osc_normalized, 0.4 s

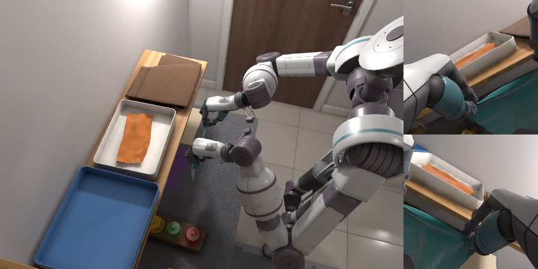R 555 26 368, 29 8 -96, 96 -1 29, 0, tips 22 49 153, 33 64 155, 6 60 154. L 558 206 369, 29 -8 -95, -96 0 -29, 0, tips 19 -47 154, 29 -63 155, 5 -62 154. Base. Camera 420 898 1522, 10 -57 -82, -97 -23 4

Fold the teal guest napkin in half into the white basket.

[0.055, 0.116, 0.300, -0.010, -0.113, -0.001, 1.00, 0.000, 0.000, 0.000, 0.000, 0.000, 0.000, 0.000, 0.000, 0.000, 0.057, 0.124, 0.294, -0.006, -0.106, 0.010, 1.00, 0.000, 0.000, 0.000, 0.000, 0.000, 0.000, 0.000, 0.000, 0.000, 0.000, 0.000, 0.000]
